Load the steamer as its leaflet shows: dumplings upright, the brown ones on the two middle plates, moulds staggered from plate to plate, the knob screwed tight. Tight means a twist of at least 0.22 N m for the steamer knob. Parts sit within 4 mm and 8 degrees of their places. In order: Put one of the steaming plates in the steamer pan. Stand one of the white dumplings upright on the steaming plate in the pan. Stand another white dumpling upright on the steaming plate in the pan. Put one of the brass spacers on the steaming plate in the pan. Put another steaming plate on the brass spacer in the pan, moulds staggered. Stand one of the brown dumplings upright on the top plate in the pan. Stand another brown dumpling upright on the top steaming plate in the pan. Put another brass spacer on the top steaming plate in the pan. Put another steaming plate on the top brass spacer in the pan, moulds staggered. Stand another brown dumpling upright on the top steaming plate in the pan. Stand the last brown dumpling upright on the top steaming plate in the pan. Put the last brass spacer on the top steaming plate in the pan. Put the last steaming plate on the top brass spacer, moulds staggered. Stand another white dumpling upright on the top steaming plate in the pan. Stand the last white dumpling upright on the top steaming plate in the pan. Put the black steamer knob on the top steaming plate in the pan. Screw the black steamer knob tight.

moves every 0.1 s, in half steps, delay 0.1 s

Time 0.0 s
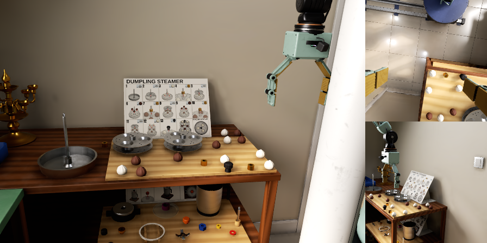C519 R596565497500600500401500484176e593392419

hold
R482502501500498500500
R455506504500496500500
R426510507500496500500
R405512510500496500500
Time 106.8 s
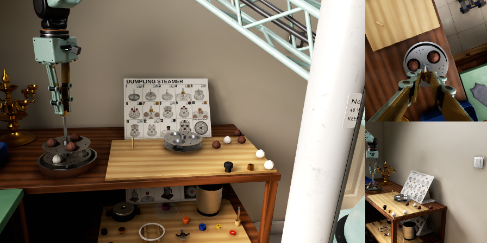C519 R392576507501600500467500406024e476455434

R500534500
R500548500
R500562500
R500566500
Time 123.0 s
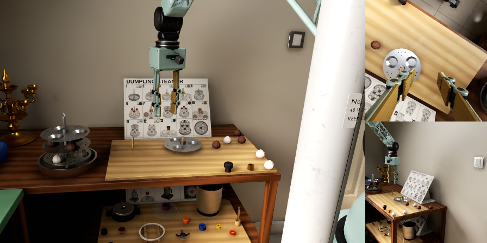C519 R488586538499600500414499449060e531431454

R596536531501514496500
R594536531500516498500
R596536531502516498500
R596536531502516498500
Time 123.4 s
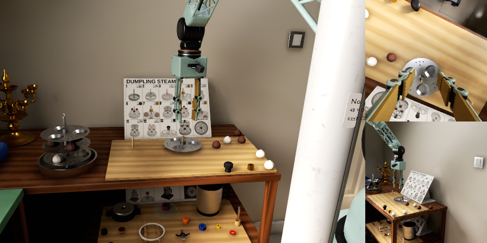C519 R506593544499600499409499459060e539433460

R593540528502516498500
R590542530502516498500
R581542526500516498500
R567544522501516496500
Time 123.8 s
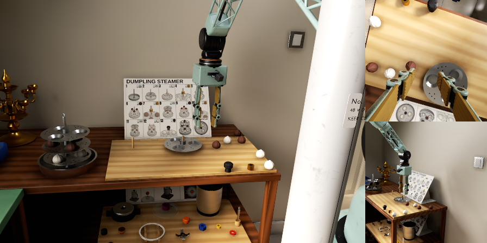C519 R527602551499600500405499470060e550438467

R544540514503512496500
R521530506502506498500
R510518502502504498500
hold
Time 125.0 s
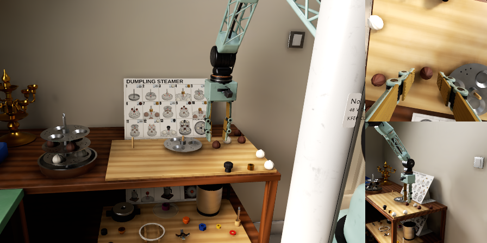C519 R538619555500600499402500480060e555449475

R500522500
hold
R500502500
hold
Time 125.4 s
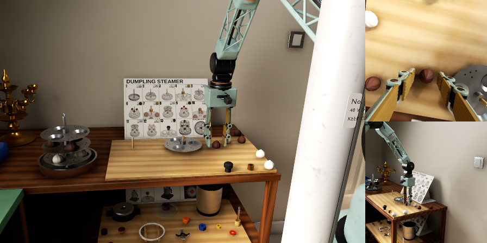C519 R538624555500600500402500480060e554452477

hold
R500500500500500500472
hold
hold
hold
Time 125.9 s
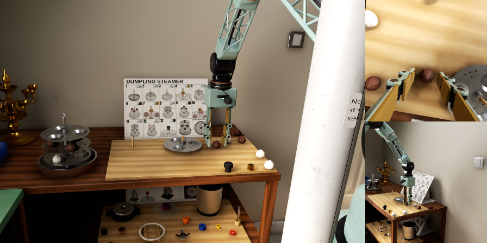C519 R538624555500600500402500480050e554452477

hold
hold
R500498500
R500488500500500500494
R500476500
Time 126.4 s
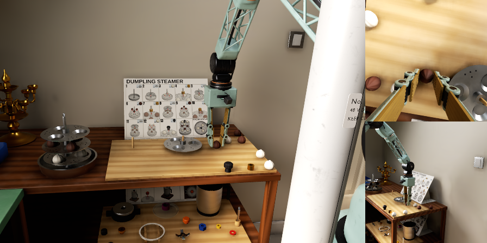C519 R538623555500600500402500480036e554451477

R500460500
R500454500
R500456498
R500470500
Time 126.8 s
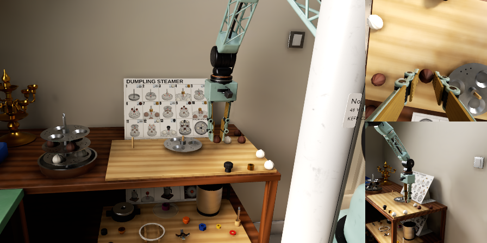C519 R538616555500600501402500480036e555446474

R500488500
R500496500
hold
hold
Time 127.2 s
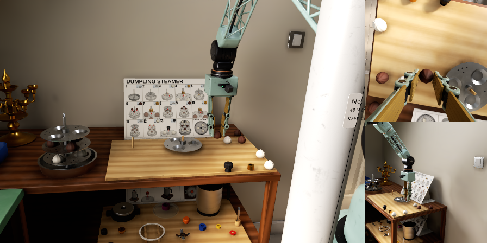C519 R538612555500600500402500480036e555444473

R479496480
R457490456
R440484437
R432484427498502498500
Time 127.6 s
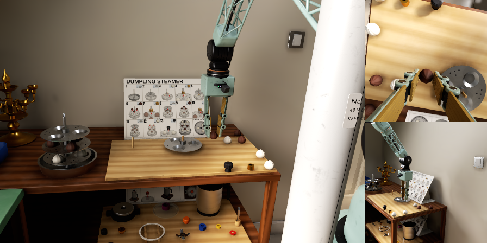C519 R532610548500600501402500480036e553441470

R426484424
R426484422496502501500
R426484422
R426484422
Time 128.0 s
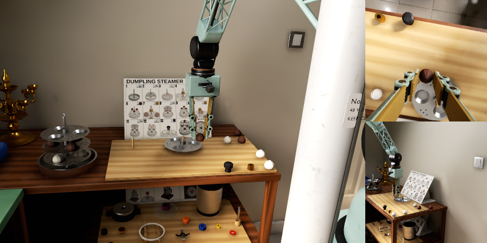C519 R516607531501600501402501482036e542433460

R424482424496502501500
R422484425
R419484431
R416484435
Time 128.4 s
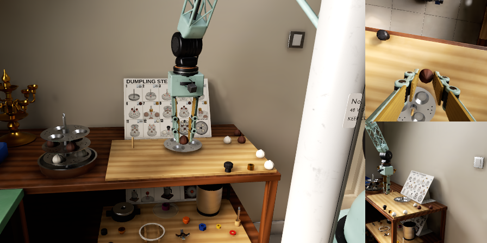C519 R497603513501600501402501482036e529425447

R413482440498502502500
R408482445
R405482451498502502500
R402484458
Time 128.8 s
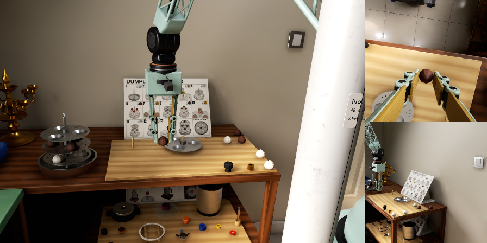C519 R479599502501600502401501484036e520423440

R400484466
R397484472497502504500
R394484479
R393482485
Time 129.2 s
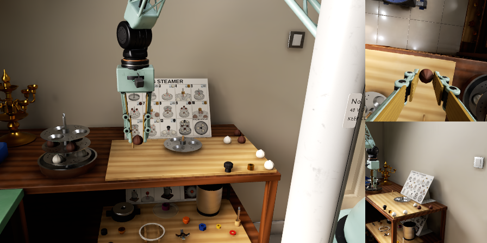C519 R457596494501600500401501485036e509424433

R394482494500502502500
R395486498
R394486504
R393484506499502504500
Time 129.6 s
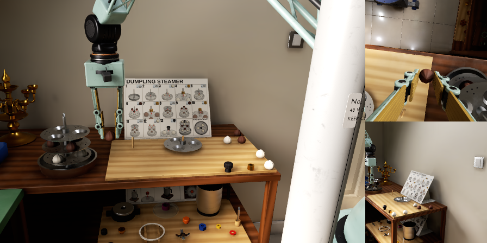C519 R431591493502600500401502486036e494432429

R391486507
R393488510
R393488508
R395490508503502505500
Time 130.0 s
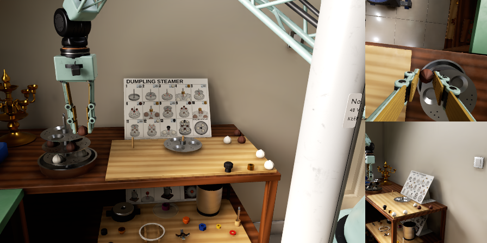C519 R407588494502600499401502487036e482443429

R401496507
R415504508501502504500
R444520506
R471534505
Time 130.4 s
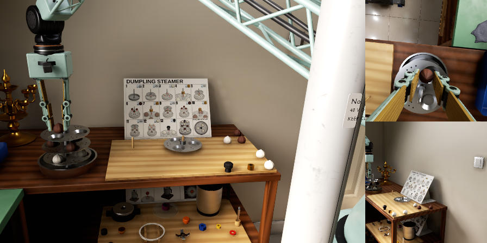C519 R390588495502600499401502488036e474453428

R489534502
R498524502
R502510502
hold
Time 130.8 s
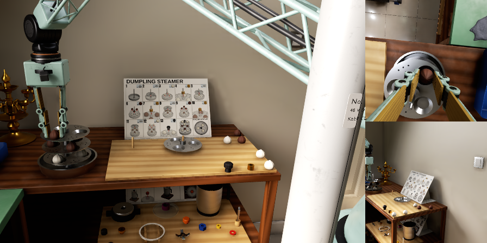C519 R387594495500600500401500488036e471458430

R502500500
hold
R500502500500500500524
hold
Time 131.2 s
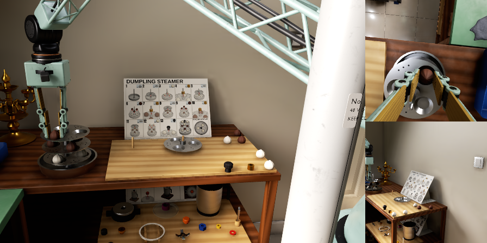C519 R388594496500600500401500488036e471458430

R500500500
hold
R500494500
R502470500500498500500
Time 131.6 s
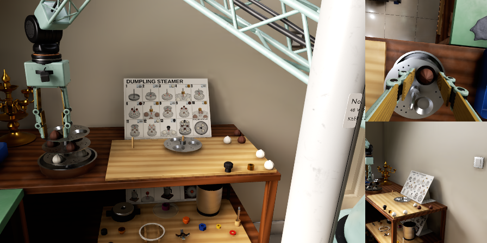C519 R388594496500600500401500488061e471458430

R504442503500494500500
R513416506500492500500
R529408511500490498500
R553418519500488498500
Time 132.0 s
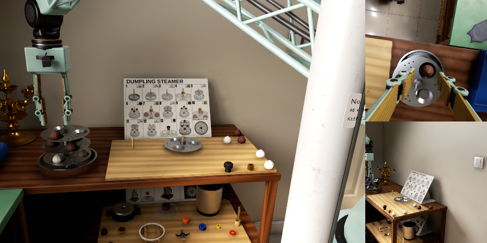C519 R390580497499600500401499484061e474452428

R572440529498488500500
R587470538498488500500
R596492541498488498500
R598510542498488498500
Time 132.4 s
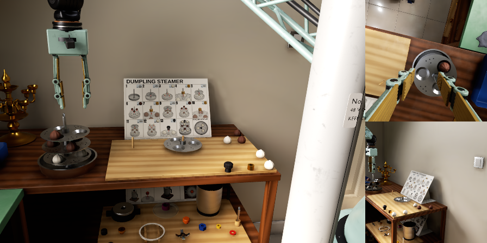C519 R409569504499600501404499473061e489437430

R598520542498488498500
R599522540500488498500
R597522539501486496500
R597522539501488496500
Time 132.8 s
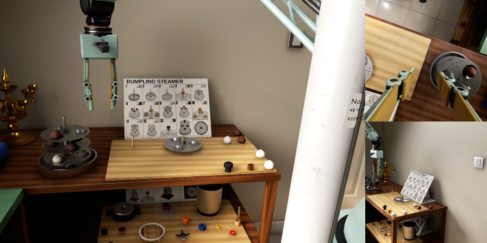C519 R431574513499600500407499463061e500432435

R596522541500488498500
R598520542500488498500
R599520540500488498500
R597522539501488496500
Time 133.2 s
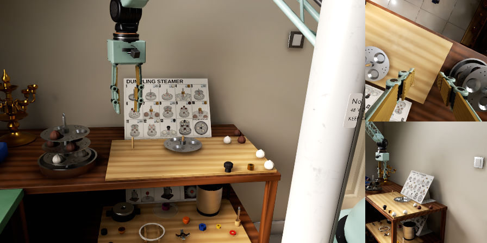C519 R453579523499600500411499455061e511430442

R597522539501488496500
R597524539500488498500
R598522542500488498500
R598520542500488498500
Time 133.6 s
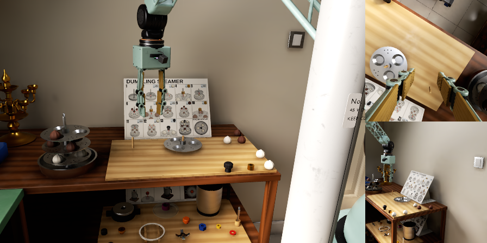C519 R471583530499600500415499447061e519430447

R597522539500488498500
R597522539503488496500
R597522539503488496500
R597524539500488498500
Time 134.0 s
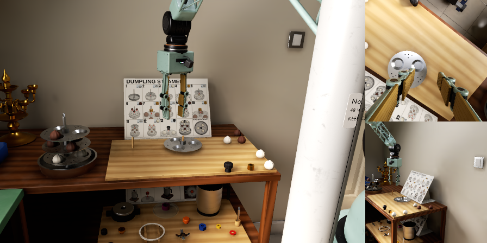C519 R496588540499600500421499438061e533431455

R597522539500490498500
R596520541502488498500
R598522542502488498500
R599524540502488498500
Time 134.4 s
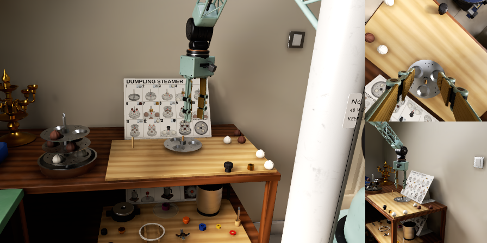C519 R517593550499600499427499431061e545434463

R597524539502488498500
R597520539503488496500
R596520541501488496500
R596522541500488498500
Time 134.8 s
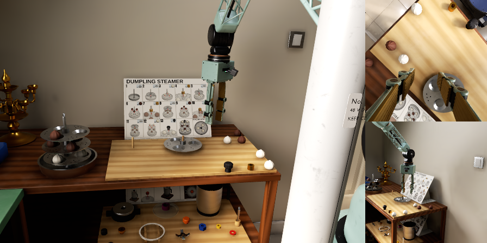C519 R536598557499600499434499425061e555437468

R597526539502488498500
R595528539502488498500
R589530536502488498500
R576534532503488496500
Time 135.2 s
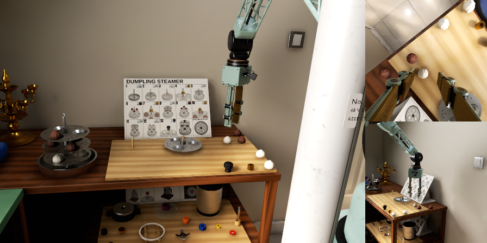C519 R557603566499600499441498419061e567444475

R559534522503490496500
R536530516505492497500
R517524507502496498500
R504512501502498498500
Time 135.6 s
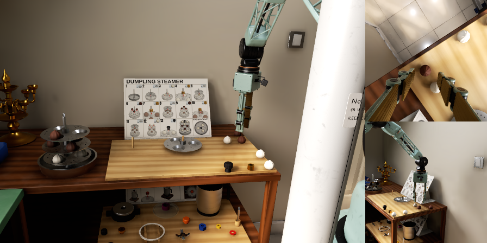C519 R569611571499600499447499415061e575452480

hold
R498498500
hold
hold
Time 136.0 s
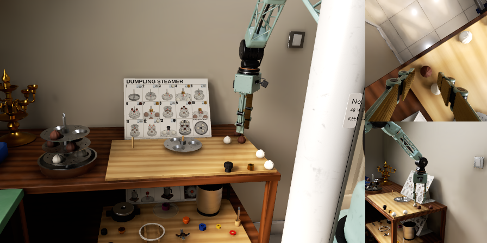C519 R569611571500600500448500415061e575452480

hold
R500520500
R500540502
R500552502
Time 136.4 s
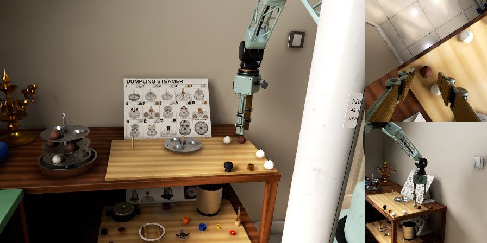C519 R569616571500600500448500415061e575454482

R498546500
R498534500
R500520500
hold
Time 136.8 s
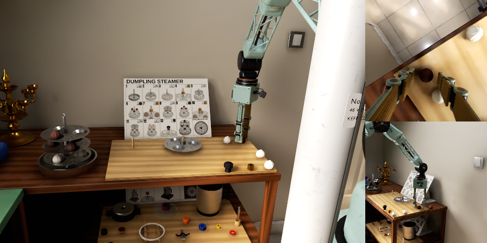C519 R569623571500600500448500415061e574459484

R500502500
hold
hold
R500502500500500500472
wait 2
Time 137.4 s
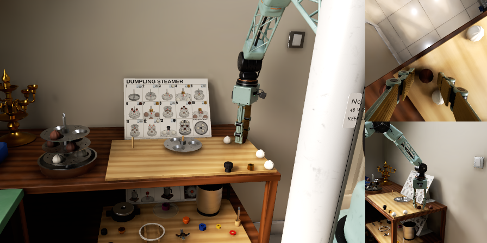C519 R569624571500600500448500415060e574459484

hold
hold
hold
R500498500
R500488500500500500494
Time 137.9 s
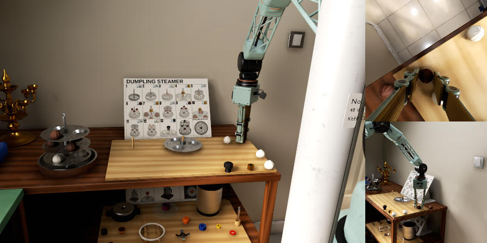C519 R569624571500600500448500415037e574459484

R500474500
R500460500
R500452500
R500456500
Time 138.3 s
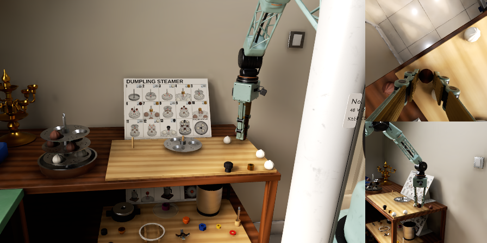C519 R569619571500600501448500415036e574456482

R500470500
R500486502
hold
hold
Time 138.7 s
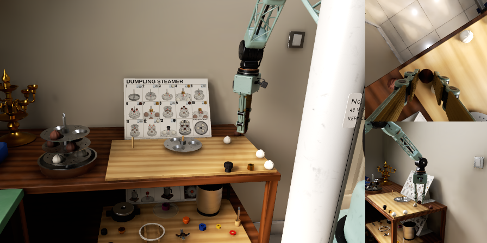C519 R569612571500600500448500415036e574452480

hold
R473492491
R444484482
R419476476
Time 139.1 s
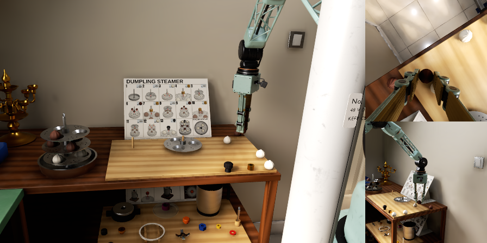C519 R565611570499600500448500415036e571450479

R407474474
R402474471
R401472473
R401474473
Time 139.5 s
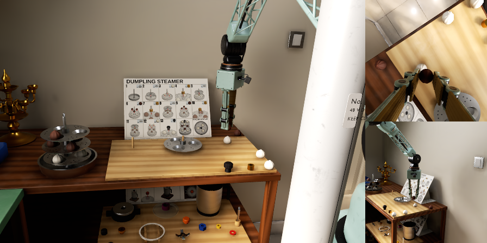C519 R547606565501600501448501415036e561445475

R402472471
R402472471
R402474471
R401474473
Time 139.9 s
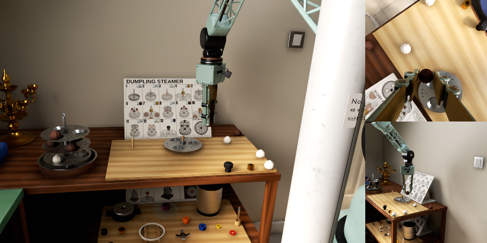C519 R525600558501600501448501415036e548441469

R401472473
R402472471
R402474471
R399474472
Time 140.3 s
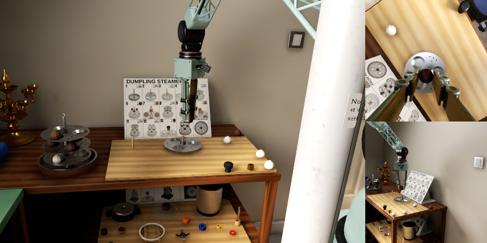C519 R500593551501600500448501415036e533438461

R399474472
R402474471
R402472471
R401474473
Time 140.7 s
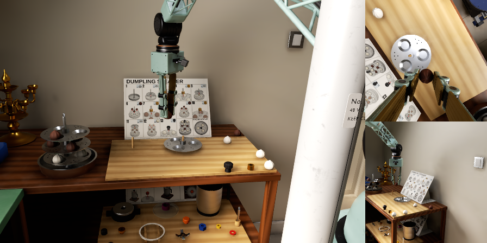C519 R478587544501600500448501415036e522438456

R401474473
R402474471
R402474471
R401474473
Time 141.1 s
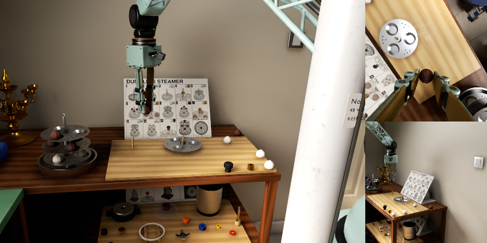C519 R459581539501600500448501415036e513439452

R401474473
R402472471
R402474471
R401476473
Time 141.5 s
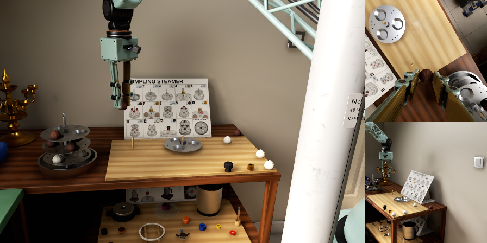C519 R437575532501600500448501415036e502442447

R399474472
R400474470
R402476471
R401474473
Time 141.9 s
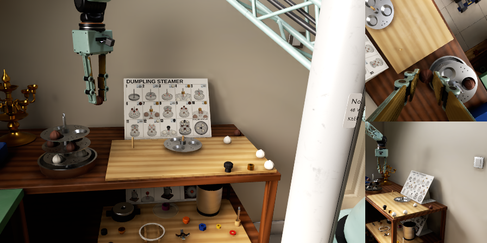C519 R412569525501600500448501415036e487451442

R399476472
R401490473
R409512474
R436552483
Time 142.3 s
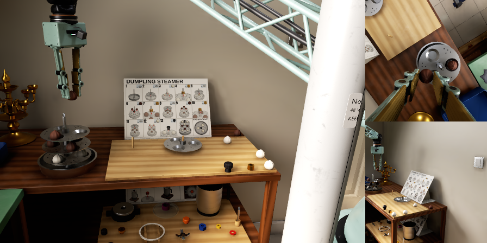C519 R393564519501600500448501415036e477461440

R467586494
R486598502
R498588502
R502570500
